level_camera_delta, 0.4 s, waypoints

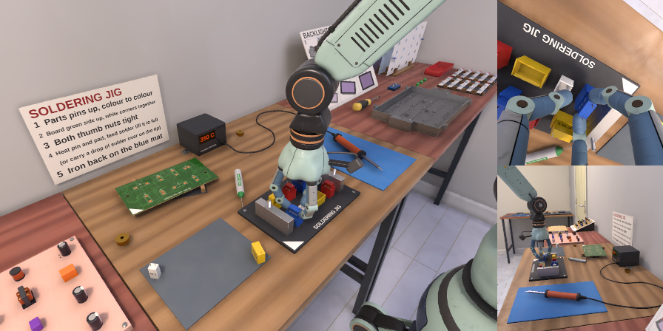R 97 404 454, -1 100 0, -72 -1 -70, 26, tips 0 -19 145, 19 10 146, -21 11 146. Base. Camera 1269, -1 56 83, 100 2 0

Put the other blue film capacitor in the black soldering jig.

R500500500500500499513t500491501i506504501m497502500 B500500500
